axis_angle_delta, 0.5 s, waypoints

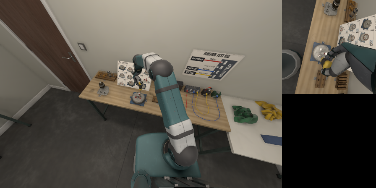R 594 194 276, -41 -43 -80, 56 58 -60, 38, tips 15 18 124, 24 69 125, 7 73 125. Base. Head 1 54. Camera 13 175 925, 59 1 -81, 2 -100 0

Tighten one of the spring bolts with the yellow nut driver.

position: -0.1 -0.5 -0.1; rotation: 0.00 0.00 -1.00 63.4; gripper: 2.3; thumb: 0.1 1.5 -0.2; index: -0.1 -0.8 -0.2; middle: 0.0 -1.0 -0.3
base: 0.0 0.0 0.0
head: -0.1 -0.1
